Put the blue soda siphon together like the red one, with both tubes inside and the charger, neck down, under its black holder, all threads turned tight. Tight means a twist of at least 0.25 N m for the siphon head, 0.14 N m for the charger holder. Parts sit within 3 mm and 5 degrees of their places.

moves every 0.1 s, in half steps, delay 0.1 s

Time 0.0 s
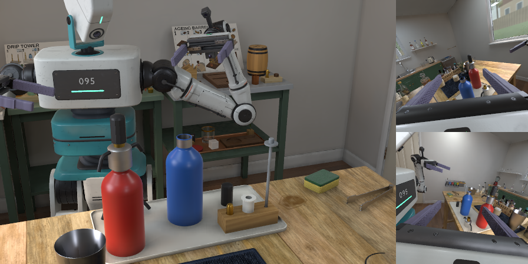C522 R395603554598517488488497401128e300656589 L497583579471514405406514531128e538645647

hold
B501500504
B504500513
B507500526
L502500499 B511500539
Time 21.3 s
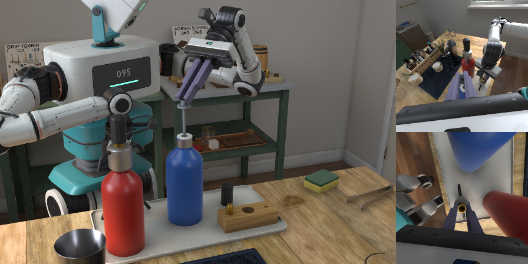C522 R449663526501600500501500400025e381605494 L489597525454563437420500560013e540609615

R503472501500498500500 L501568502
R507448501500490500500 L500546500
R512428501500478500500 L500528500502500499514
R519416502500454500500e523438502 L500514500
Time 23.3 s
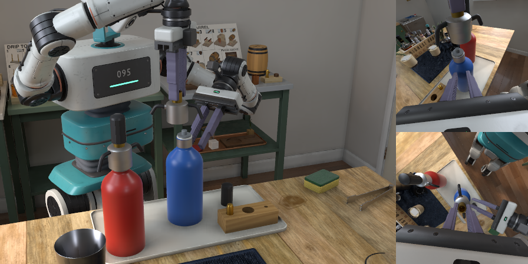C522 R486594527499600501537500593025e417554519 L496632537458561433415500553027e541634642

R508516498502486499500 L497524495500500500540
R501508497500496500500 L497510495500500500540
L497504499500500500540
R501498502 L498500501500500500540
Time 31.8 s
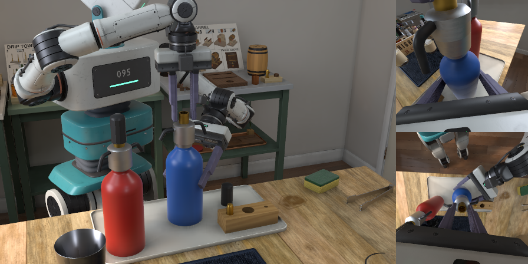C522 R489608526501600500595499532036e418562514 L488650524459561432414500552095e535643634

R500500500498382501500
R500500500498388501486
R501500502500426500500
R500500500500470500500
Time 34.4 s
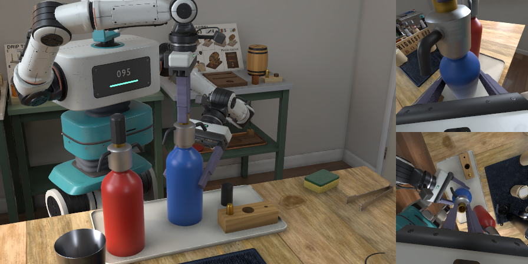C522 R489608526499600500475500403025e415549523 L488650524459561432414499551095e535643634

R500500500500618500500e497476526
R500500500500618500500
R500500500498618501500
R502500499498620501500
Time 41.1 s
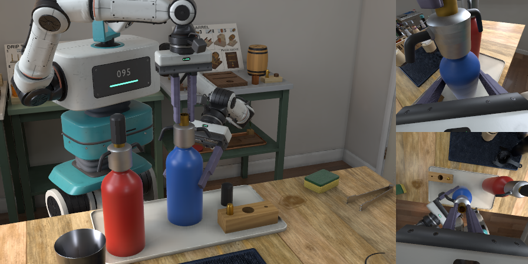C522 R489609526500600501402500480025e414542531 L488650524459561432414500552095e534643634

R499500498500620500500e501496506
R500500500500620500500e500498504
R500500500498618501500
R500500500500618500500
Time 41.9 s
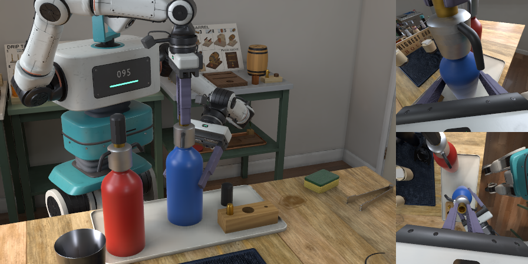C522 R489609526501600500478500598028e415538537 L488650524459561432414500552095e535643634

R500502500501414502528e497520462
R498502501500392500500e498530450
R499502498500388500500
R500500500500388500500
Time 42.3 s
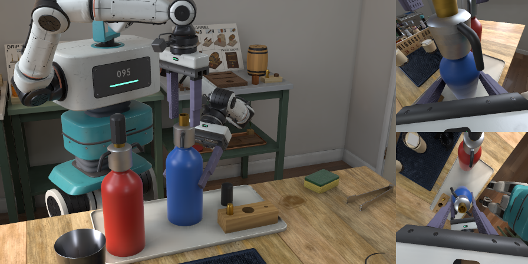C522 R489609526500600501425500566067e414542531 L488650524459561432414500552095e534643634

R500500500500388500500
R500502500500390500500
R500502500500390500500
R500502500500388500500e500510487
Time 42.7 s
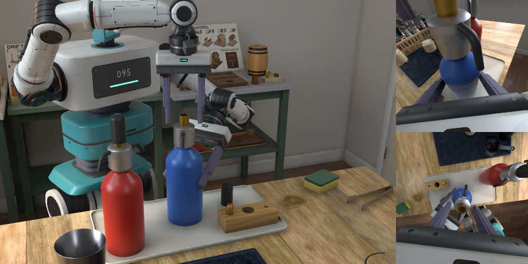C522 R489609526499600501401499488067e415547524 L488650524459561432414500552095e535643634

R500502500499388498500
R500500500499388498500
R500502500500390500500
R500502500500390500500
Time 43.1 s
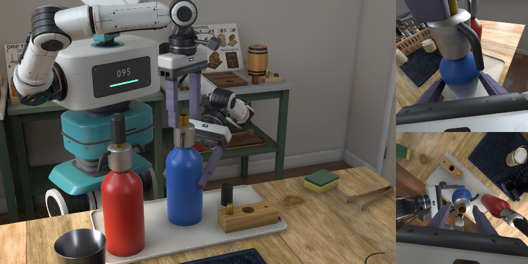C522 R489610526500600500444500417067e415551521 L488650524459561432414500552095e534643634

R500502500500388500500e504518489
R500502500500388500500
R500500500500390500500
R500502500498390501500
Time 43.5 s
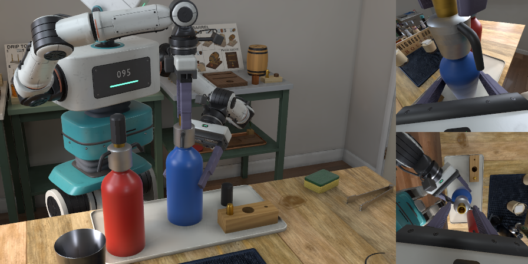C522 R489610526500600500524500403067e416555518 L488650524459561432414500552095e535643634

R500502500498388501500
R500502500500388500500e504516489
R500502500500396500500
R500500500500436500500
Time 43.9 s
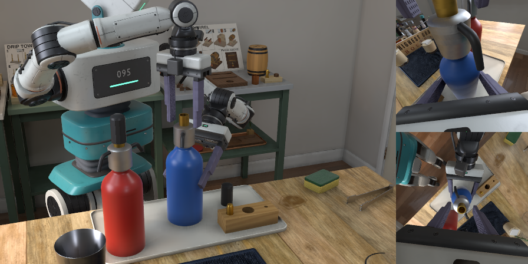C522 R489610526500600499588499453067e417560515 L488650524459561432414500552095e534643634

R500500500500478500500
hold
hold
R500516500501488502500
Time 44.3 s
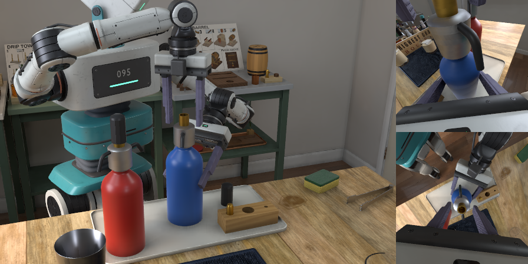C522 R489610526501600499596499470067e417561514 L488650524459561432414500552095e534643634

R500532500500478500500
R500538500500484500500
R500532500500496500482
R500518500
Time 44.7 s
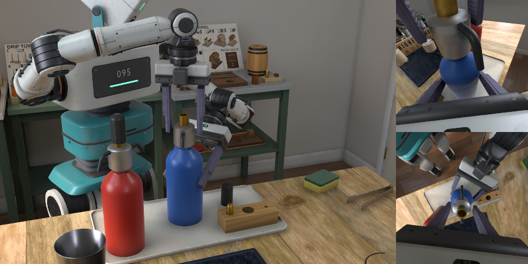C522 R489617526500600500598500481067e417564512 L488650524459561432414500552095e534643634

R500506500500502500500
hold
R500500500500510500500
R500500500500548500500
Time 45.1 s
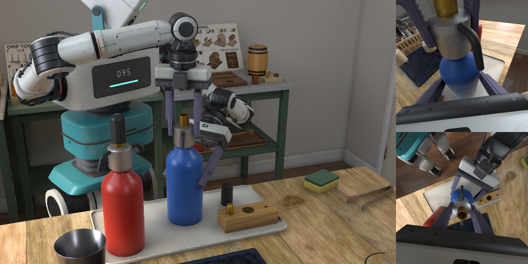C522 R489618526500600500598500479053e417565511 L488650524459561432414500551095e534643634

R500500500500590500500e495480509
R500500500500610500494
R502500499500614500500
R502500499500614500500
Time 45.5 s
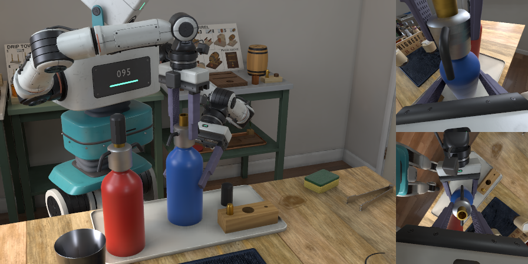C522 R489618526500600500564500423053e416562513 L488650524459561432414499551095e534643634

R502500499500612500500e496476515
R500500500499602498500
R500500500499590498500
R502500499500584500500
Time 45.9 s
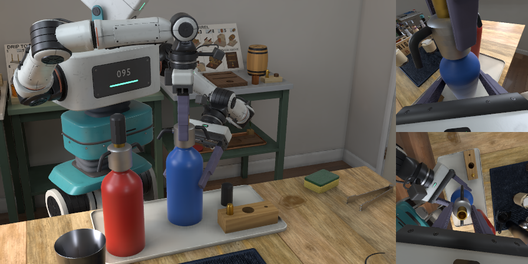C522 R489618526499600500489500401053e415557516 L488650524459561432414499551095e534643634

R502500499500582500500
R502500499500586500500
R499500498500584500500
R500500500500556500505
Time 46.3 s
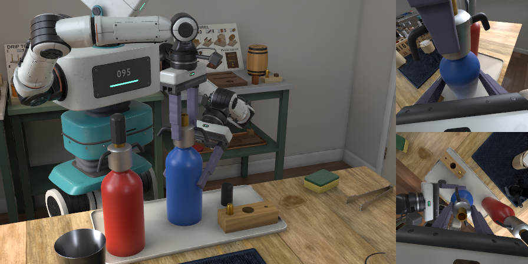C522 R489618526500600500436500423054e415555518 L488650524457561433416500554095e535642634

R500500500500522500504
R500500500500506500500
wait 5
R500500500500504500513 L502500499498498501529
hold
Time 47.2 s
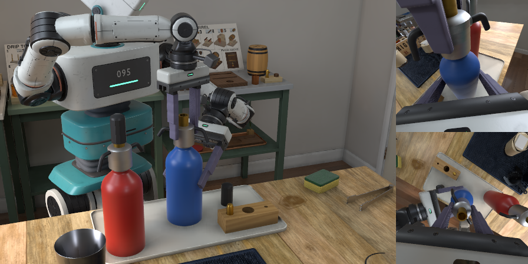C522 R489618526500600500425500434053e415553518 L488650524458561433415500553095e535643634

hold
R500500500500502500500 L502500499500496500500
hold
hold
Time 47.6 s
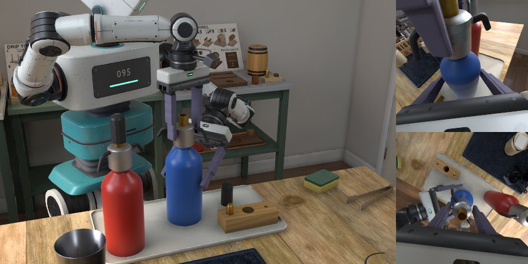C522 R489618526500600500424500435066e415553518 L488650524458561433415500552121e535643634

hold
hold
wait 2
R500494500 L502496504
R500482500 L508490512
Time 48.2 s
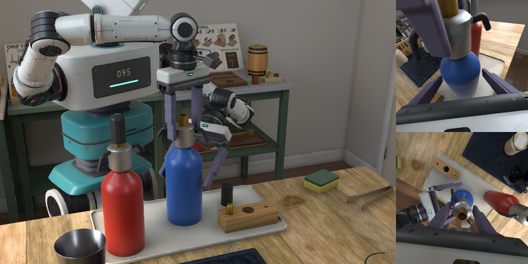C522 R489618526500600500424500435066e415553518 L488650524459561432414500552124e535643635

R500460500e498484514 L517476525
R498436501499498498500e496476520 L526462540
R488422503499492494500e479474512 L538462546500498500500
R474420506500484487500e453474501 L548474539500496500500
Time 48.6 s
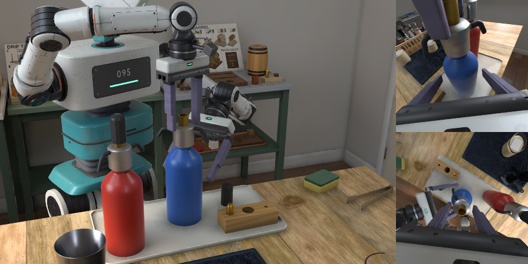C522 R489610526500600500424500435066e414550521 L492645529459561432414500551124e537640639

R457426508498472479500e416476483 L560494522502490499460
R438434510496460469500e382486469 L574512506504484498460
R425440510492452461500 L580530485504478498460
R415440508488446457500 L577546462504474498500
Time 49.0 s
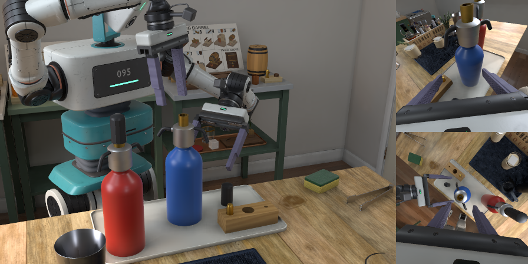C522 R480594528517599500440510421066e396545518 L505643535465562430411500545124e540637647

R412438503484446454500 L566552452504476498460
R412438498480448454500 L547544455502480499460
R419442498476454460500 L526534463502486499460
R431450496477462467500 L512520474502492499460
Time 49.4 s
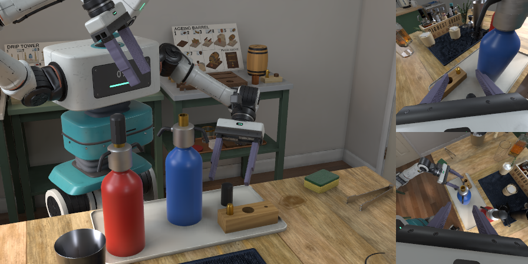C522 R461580529549587501480513403066e363555511 L519653526477564426404499530078e538640645

R452464497484472477500 L504510485
R471480496491484487500
R488490497495492494500
L500500500
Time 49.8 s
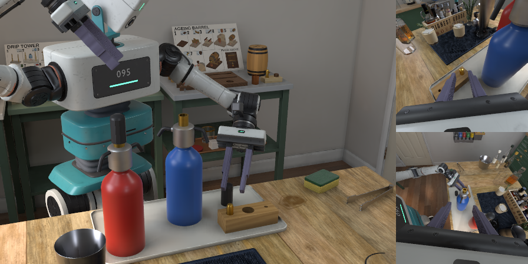C522 R450572528565576503503501400066e348566510 L520656522479564426404499526038e538641642

hold
hold
L497506495497500499500
L496514487
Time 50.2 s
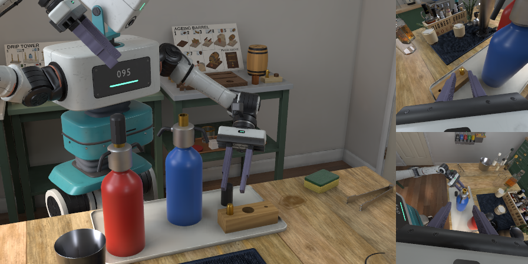C522 R449571528566575503505500400066e347567510 L520656522480564426403499526038e537641642

L494522474
L492528466
L490530465
L492526470
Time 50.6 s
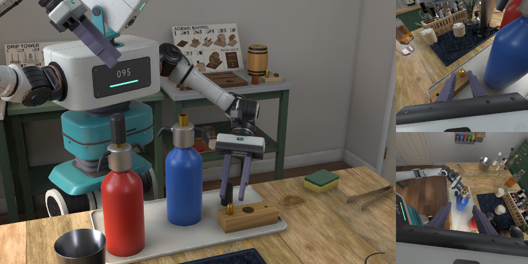C522 R449572528566575503504500400066e347567510 L519660517480564426404500526038e536643638

L495518480
L497510488500500500476
hold
hold
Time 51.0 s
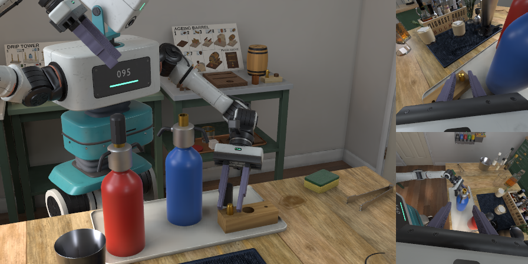C522 R449571528566575503504500400066e347567510 L518665513480564426404500526038e534644635

L500500500
hold
hold
L500498500
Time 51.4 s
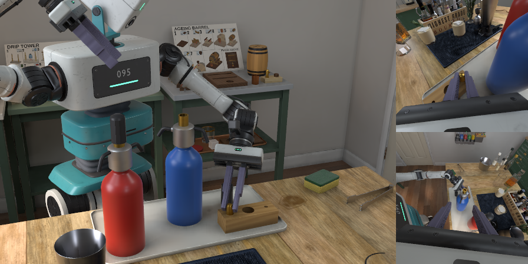C522 R449571528566575503504500400066e347567510 L518665512480563425404500526017e534644634

L500488500500500500495
L500472500
L500450500
L500430500
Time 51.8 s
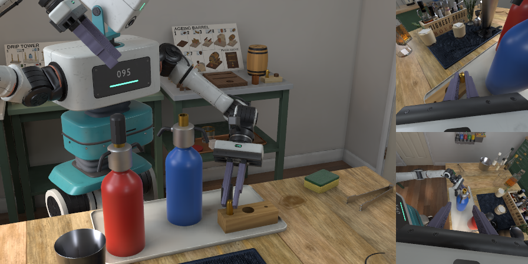C522 R449571528566575503504500400066e347567510 L518661512480564425403500526017e534643634

L500416500
L499406498500502500500
L497396499500506500500e512456465
L498388501500510500500
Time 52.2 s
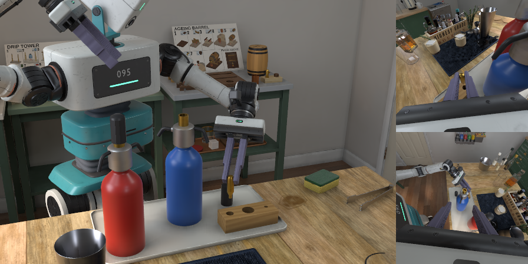C522 R449571528566575503504500400066e347567510 L518641512479563426404500527017e538636629

L495384503500510500500
L489384505500512500500
L475390512500514500500
L459400520500516500500
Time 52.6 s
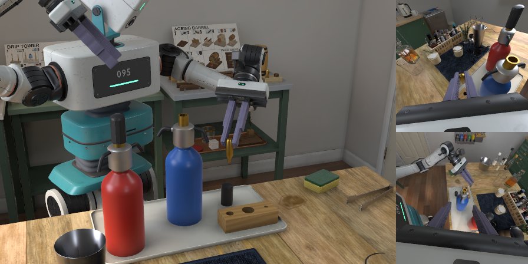C522 R449571528566575503504500400066e347567510 L516616513473564428407500535017e540622621

L438412528500518500500
L423420533498522501500
L417430534498522501500
L417442532500520500500
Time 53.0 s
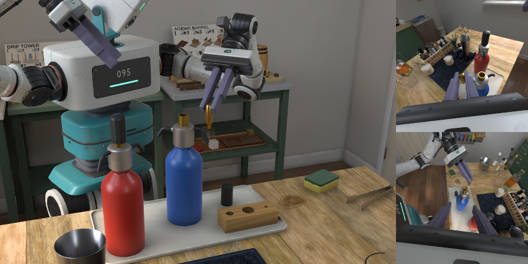C522 R449571528566575503504500400066e347567510 L501597520463563432413501549017e540611615

L432460524500516500500
L452476515500512500500
L472492507501508502500e490500485
R500500500 L488502503
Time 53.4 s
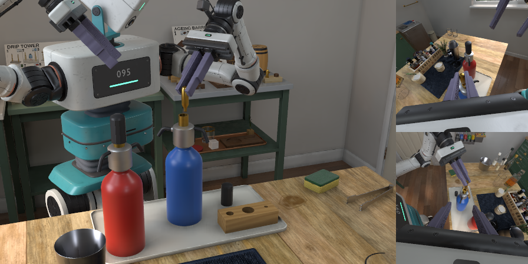C522 R449571528566575503504500400066e347567510 L488589524456564437418501558017e538605611

hold
hold
hold
L502504499
L502510499
